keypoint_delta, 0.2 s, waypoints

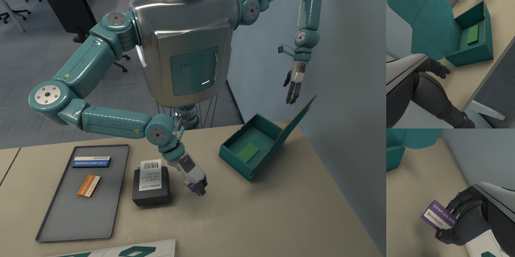R 0 562 226, 0 100 0, 70 0 -71, 37, tips 16 20 124, 22 73 126, 4 73 125. L 432 540 641, 0 100 0, 16 0 99, 96, tips 15 12 123, 21 -106 124, 4 -106 125. Base. Camera 1464, 0 78 62, 100 0 0

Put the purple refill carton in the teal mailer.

R559503520511500490490500510t501510499i500493499m500498499 L500500500500500500500500500t500500501i500501500m500500500 B500500500
